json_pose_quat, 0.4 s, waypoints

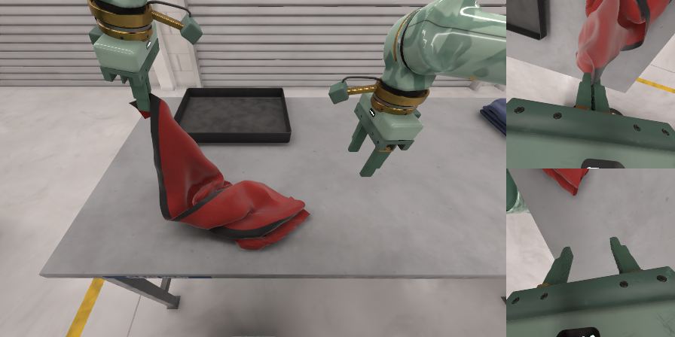R 464 -220 990, 0 -1 -100, 100 1 0, 60. L 518 200 1084, 11 24 -97, -99 -3 -12, 2. Base. Head 0 49. Camera 184 0 1279, 66 0 -75, 0 -100 0
{"right": {"position": [0.464, -0.220, 0.990], "rotation": [0.001, 0.705, 0.709, -0.004], "gripper": 0.060}, "left": {"position": [0.518, 0.200, 1.084], "rotation": [0.123, -0.717, 0.685, 0.044], "gripper": 0.002}, "base": [0.000, 0.000, 0.000], "head": [-0.002, 0.850]}

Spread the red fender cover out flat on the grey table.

{"left": {"position": [0.514, 0.192, 1.117], "rotation": [0.210, -0.635, 0.739, 0.078], "gripper": 0.000}, "head": [-0.005, 0.850]}
